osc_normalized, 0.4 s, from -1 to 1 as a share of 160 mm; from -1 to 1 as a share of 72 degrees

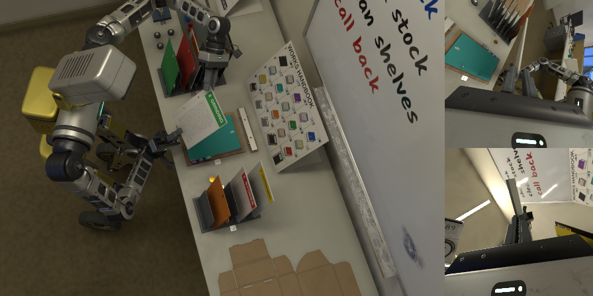R 353 44 179, 59 29 75, 59 48 -65, 3. L 434 157 340, -1 -80 -61, -60 -48 64, 15. Base. Camera 501 -643 1916, 1 35 -94, 99 15 6

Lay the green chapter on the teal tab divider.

[0.040, 0.000, -0.130, -0.088, 0.126, -0.018, 1.00, 0.040, 0.054, -0.046, 0.054, 0.035, -0.005, 0.73, 0.000, 0.000, 0.000]
